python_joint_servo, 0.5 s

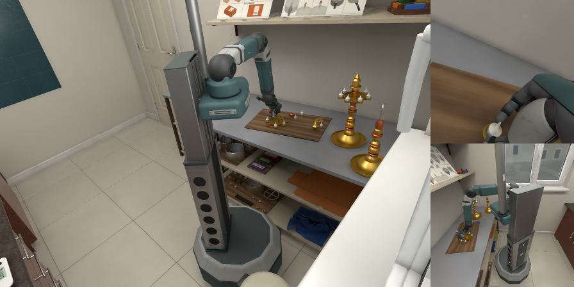R joints -66 81 87 -28 28, 267 548 34, -22 22 -95, 72 70 0, 14, tips 15 26 125, 16 66 126, 7 45 67. Torso joints 810. Base. Camera 244 -1036 865, -21 82 -53, 98 15 -15
arm.servo_j([-1.160, 1.420, 1.513, -0.497, 0.494])
arm.gripper.move(0.014)
arm.move_thumb(0.015, 0.026, 0.125)
arm.move_index(0.016, 0.066, 0.126)
arm.move_middle(0.007, 0.045, 0.067)
torso.move(0.810)
base.move(0.000, 0.000, 0.000)

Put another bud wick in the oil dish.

arm.servo_j([-1.147, 1.319, 1.604, -0.487, 0.491])
arm.gripper.move(0.015)
arm.move_thumb(0.015, 0.026, 0.124)
arm.move_index(0.015, 0.068, 0.126)
arm.move_middle(0.006, 0.043, 0.074)
